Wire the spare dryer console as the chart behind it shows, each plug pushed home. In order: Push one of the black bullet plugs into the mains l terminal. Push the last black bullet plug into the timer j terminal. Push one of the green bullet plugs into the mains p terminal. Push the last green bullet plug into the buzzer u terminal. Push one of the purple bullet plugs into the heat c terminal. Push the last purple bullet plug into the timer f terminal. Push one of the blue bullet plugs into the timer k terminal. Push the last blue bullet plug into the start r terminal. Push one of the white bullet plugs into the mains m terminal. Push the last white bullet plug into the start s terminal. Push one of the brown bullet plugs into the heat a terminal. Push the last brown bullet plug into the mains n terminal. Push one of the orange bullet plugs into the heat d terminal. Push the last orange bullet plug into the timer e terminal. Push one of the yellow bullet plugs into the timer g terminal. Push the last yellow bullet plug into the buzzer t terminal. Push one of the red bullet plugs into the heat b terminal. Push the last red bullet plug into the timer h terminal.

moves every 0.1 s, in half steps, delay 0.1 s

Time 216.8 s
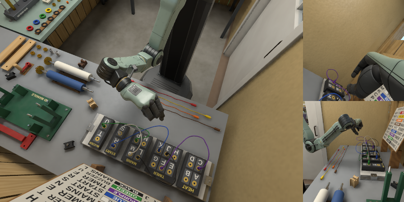C566 R516649299545574450564434460012t519535649i520578650m508552590r486549580e510673395

R603502509478474510500
R601502508477474512500
R601502508475474511500
R601502508476474509500
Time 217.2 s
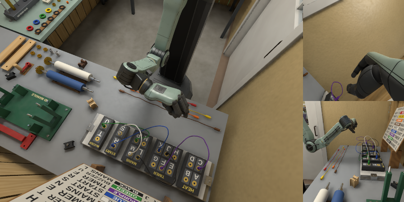C566 R542649302549568446576436489012t519535649i520578650m508552590r486549580e518675396

R601502508478474510500
R601502508477474512500
R601504508477474512500
R602510507477474512500
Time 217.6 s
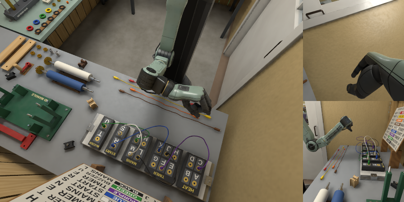C566 R562649303553564444581443512012t519535649i520578650m508552590r486549580e526676395

R600516508475474511500
R592530506475474511500
R579546505477474512500
R562564504477474512500
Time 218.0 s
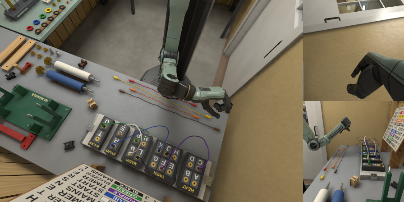C566 R583656305559559444581455538012t519535649i520578650m508552590r486549580e533677394

R543576502477474512500
R526580501477474512500
R513582501477474512500
R504584500477474512500
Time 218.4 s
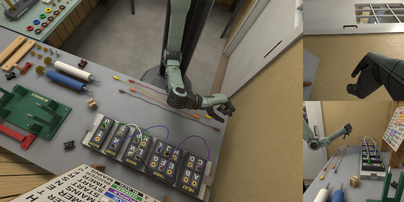C566 R590673305565554446574471561012t519535649i520578650m508552590r486549580e535677395

R499584497476474513500
R496582498476476513500
R498580499478476514500
R503572497482478511500
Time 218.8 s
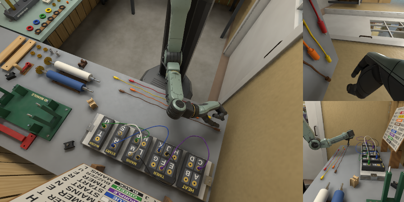C566 R591691305570550450562490578012t519535649i520578650m508552590r486549580e536676392

R508560493484484510500
R508542493490490507500
R507522494496494505500
R505510498
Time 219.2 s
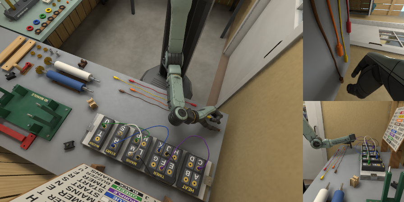C566 R592701304573550453555500584012t519535649i520578650m508552590r486549580e537675389

hold
R500500500
hold
R501502498
R504512495500502500500
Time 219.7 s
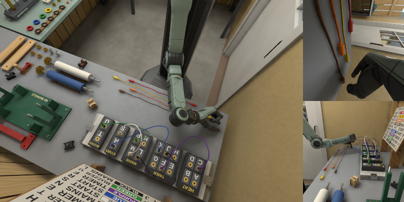C566 R593702304572550453555500584012t519535649i520578650m508552590r486549580e537674389

R510522493
R510528492500502500500
R510530493500502500500
R506524496
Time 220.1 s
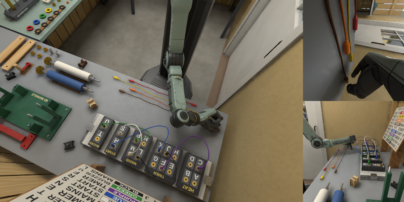C566 R595708302572550452556500583012t519535649i520578650m508552590r486549580e538674389

R503514499
hold
hold
Rt500501500i500498500
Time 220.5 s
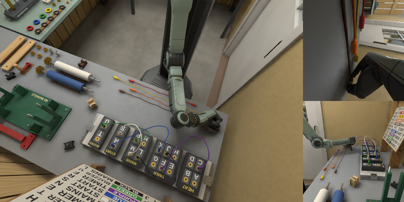C566 R595709302572550451556500583011t519535649i520578650m508552590r486549580e538674388

Rt500505500i501494500
hold
Rt500505500i501493500
Rt500504500i501493500
Rt500504500i501493500
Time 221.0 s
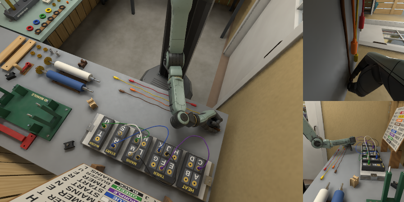C566 R595709302572550451556500583003t519540649i521573651m508552590r486549580e538674389

Rt500504500i501491499
Rt500502499i501494498
Rt501506498i502491497m500500497r500500497
Rm500499496r500500496
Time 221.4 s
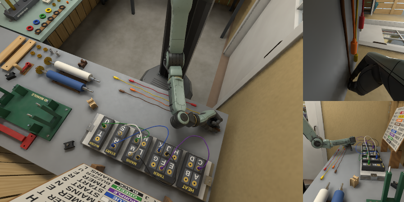C566 R595709302572550451556500583001t519541649i521571651m508552589r486549579e538674389

Rt501508498i502490497
Rt500507498m500500496r500500497
Rm500500496r500500497
Rm500500496r500500497
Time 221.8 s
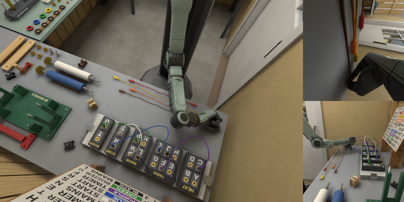C566 R595709302572550451556500583000t520542648i521571651m508552584r486549575e538674389

Rm500500496r500501497
hold
R498500499m500501497r500501497
R498496499
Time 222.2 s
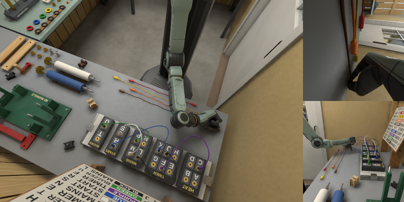C566 R595709302572550451556500583000t520542648i522570651m508552580r486550571e538674389

R498486499t500505499i501491498m500501498r500501498
R501476498500502500500t500504499i500494498m500500501r500501500
R498466495499506502500r500500502
R496462489498512505500m500500503
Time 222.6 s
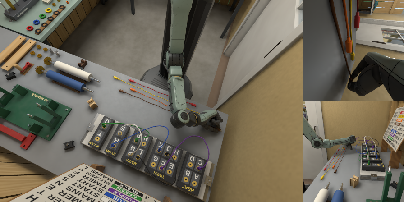C566 R595704301570551450558500581001t519541649i521570651m508553580r486550570e538674389

R492462479497520507500t501505499m500500502r500499502
R490462474496526509500
R488464468497530512500
R487466466497534512500
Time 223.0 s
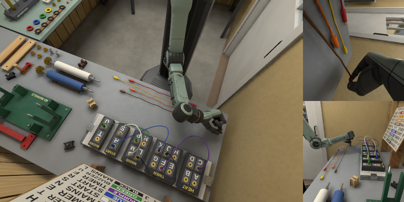C566 R591695294552555435574508567001t520541649i521570651m508553581r486550572e538676392

R487470466495534511500
R487476466495534511500
R488484464497534512500
R488492464496534514500
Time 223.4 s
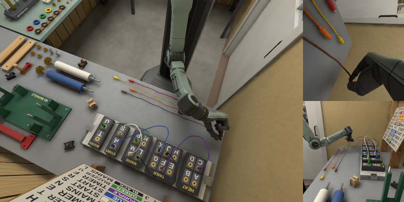C566 R588691286532556424587516548001t520541649i521570651m508553581r486550572e540677394

R488496464494534513500t500506498
R488498464494534513500t500507498i501493498
R489500462496534514500i501492498m500500499r500501499
R489500462496534514500t500508498m500500498
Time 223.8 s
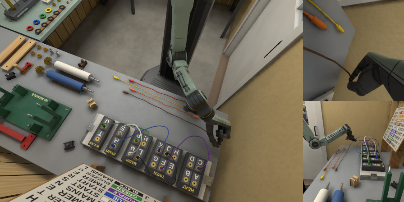C566 R584690278505556417594526523001t520542649i521570651m508553581r486550572e543677395

R489502462494534513500m500500497r500501498
R489502462496534514500t500507498
R489502462496534514500r500500498
R489502460496534514500
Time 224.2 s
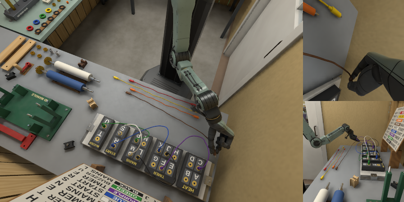C566 R580690269478552418593536497001t520542649i521570651m508553579r486551570e547675392

R489504460496534514500
R489504460497532512500
R488506464497530512500
R488508468497526512500
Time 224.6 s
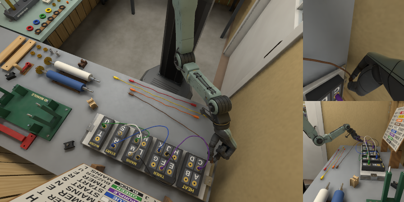C566 R576690260453547425586544474001t520542649i521570651m508553579r486550569e553672386

R489512480499518508500
R492514490498512504500
R492514499t500506499
R495510502t500504499i501494498m500500501r500500501
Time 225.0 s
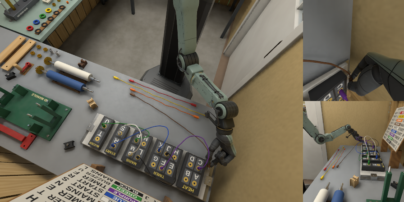C566 R574693257444544430581547465001t520541649i521570651m508553579r486550569e555670384

Rt500505499m500500502r500500502
R498502499m500500503r500499503
hold
hold
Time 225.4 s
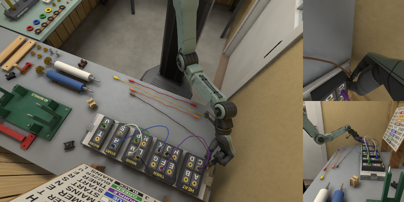C566 R573694257444544430581547465001t520541649i521570651m508553581r487550572e554670384

R500500500502500501500
R499502502503502499500
R499502502503502499500
R500502500504502500500t500504499i501495499m500500501r500500501
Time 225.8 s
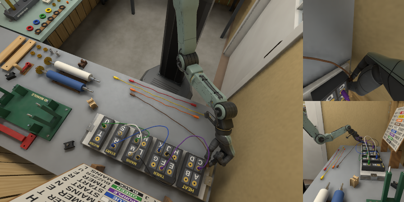C566 R573694258444545431581547465001t520541649i521570651m508553581r486550572e555670384

R500504500m500500502r500500502
R500504500503502499500t500503499i500496499m500500503
R497504501503502497500r500500502
R498504499m500500502r500499502
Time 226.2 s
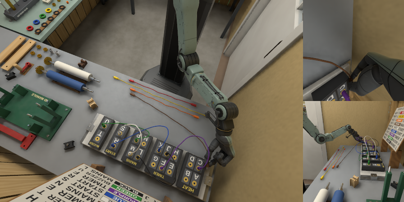C566 R573694258443547433581547465002t518540649i521570651m508553584r486549574e555669383

R498504499502500501500
R500504500502500501500t502503499m500499501r500500502
Rm500500501
Rr500500501
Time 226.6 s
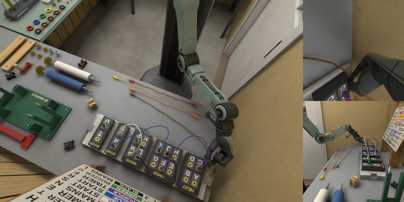C566 R573694258443548433581547465002t518540649i521569651m508552586r486549576e555669382

Rt502506499m500500501
R500500500t503511498i501492498m499500500r500500499
R503494499t503517496i502487496m500500497r500500497
R506484496501502498500t504518494i503484494m500500496
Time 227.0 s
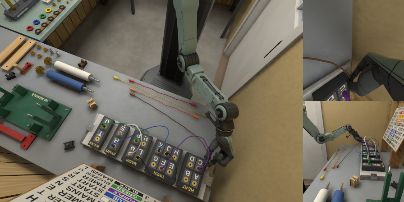C566 R574694258443548433581547465000t519542649i521569651m508553586r487549576e555669382

R509470495502504495500t502512496i502488496r500500497
R509458495504510486500t502507498i501491498m500500496r500501497
R507450494505514480500r500501497
R502446495506518476500i501491497m500500496r500501497
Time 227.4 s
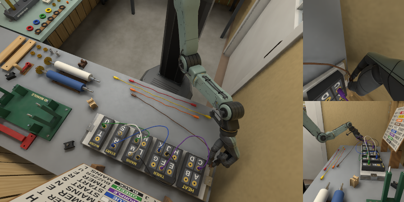C566 R575686257444555438583541461000t520542649i521570651m508553580r486550572e556666378

R500446496508520473500m500500497r500501497
R498450495509522471500
R496454494508524473500
R493464492506524472500
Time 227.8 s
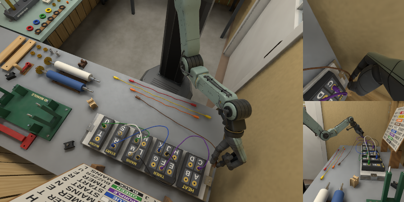C566 R575675256448570451582526449001t520541649i521569651m508553578r486551569e557661371

R492474490506524472500
R488482488505524474500
R486488487505524474500
R484492486505524474500
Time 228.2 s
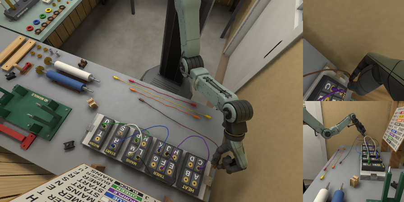C566 R573671254456582464575512435001t520541649i521569651m508553578r486551569e555657366

R483496484504526476500
R483500484503526475500
R483498484503526475500
R481498485502528477500
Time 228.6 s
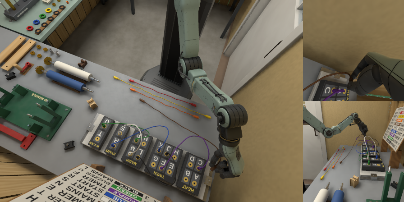C566 R570671251467591475561501421001t520541649i521569651m508553578r486551569e552655363

R481498485502528477500
R481498485501528478500
R481498485501528478500
R481498485501530478500
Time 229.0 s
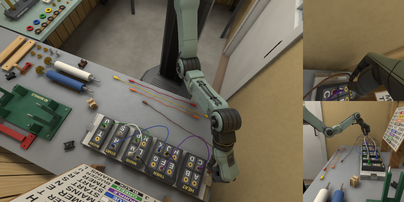C566 R566671248478596482542493409001t520541649i521569651m508553578r486551569e549653361

R479498484500530480500
R479500484498530479500
R479500484498530479500
R479500484500530480500
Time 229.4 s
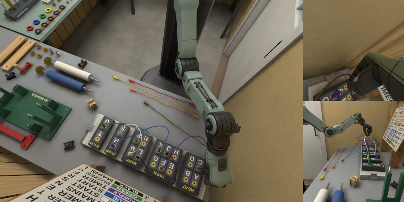C566 R562671245490599486518488402001t520541649i521569651m508553578r486551569e547652360

R481500485498530479500
R481500485498530479500
R480500486498530479500
R480498486498528479500
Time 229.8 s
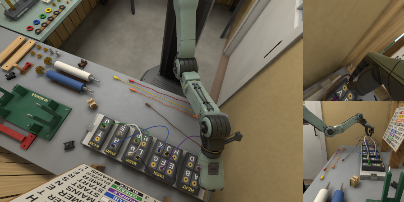C566 R558671241503599486492486401001t520541649i521569651m508553578r486551569e545651359

R480500486496528479500
R482502487497528477500
R483506490497528477500
R484510491496526474500
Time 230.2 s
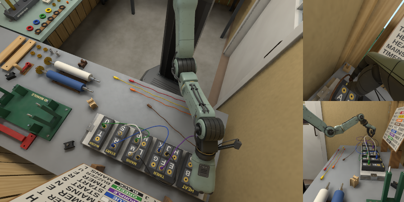C566 R555672238518597482469488406001t520541649i521569651m508553578r486551569e543652358

R487518494496526474500
R490526498496524474500
R496530500496524474500
R497534503496524474500
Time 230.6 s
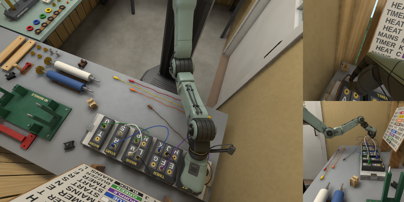C566 R553677237533591475450494414001t520541649i521569651m508553578r486551569e541655361

R497536503496520474500
R497536503496516479500
R497534501498512486500
R499528502499506493500
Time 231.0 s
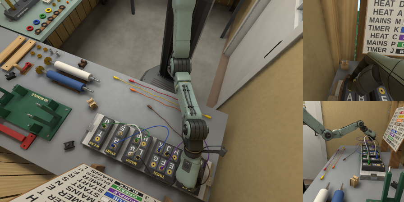C566 R553684237543584468439501421001t520541649i521569651m508553578r486551569e540659365

R500518500t501509497i501493498m500501499
R500510500t500508498i501491497
hold
hold
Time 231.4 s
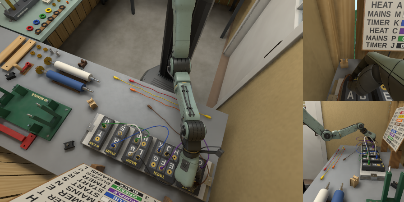C566 R553687237544584467438502422001t519541649i521569651m508554577r486551569e540659366

hold
hold
R500506500502500495500
R499510497504500491500
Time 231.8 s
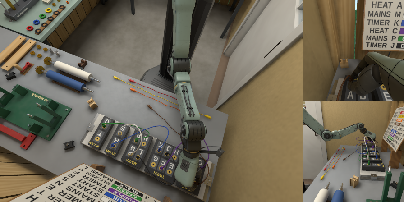C566 R553687237545583468438503422002t519541649i521569651m508554577r486551569e540659366

R497512497
R500512500
R501512503
R499510502i502490497r500501499
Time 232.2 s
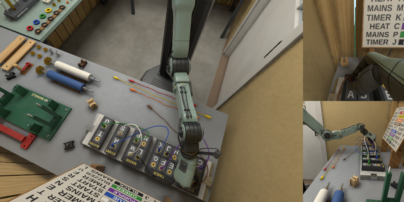C566 R553689237547582469438505422001t519541649i522569650m508554577r486551569e539659366

R500510500t501511497i502489497
Rt501512496i502487496m500500499
Rt501514496i502486495
Rt501515495i502485494
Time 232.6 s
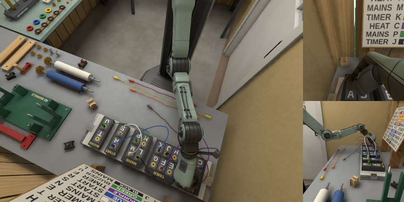C566 R553690237547582468438505422001t519541649i522568651m508554576r486552568e539659366

Rt502521493i504479492
Rt504533486i506468484m500500501r500499501
R500510500t505542480i508460478
R500512500i507459477r499500500
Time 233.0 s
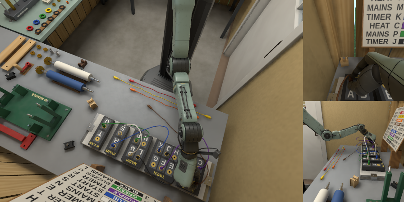C566 R553690237547582468438505422000t519542648i523567650m508554577r486551569e539659366

R501516503m500500499r500501499
R501522503t506541480
R502526501
R501530503
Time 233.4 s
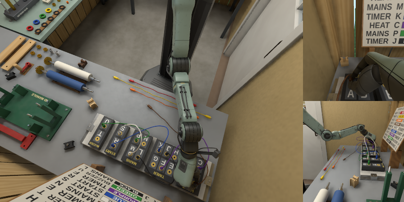C566 R553690237547582468438505422000t519543648i522568650m508554576r486552568e539659366

R501534503
R501538503
R501540503
hold
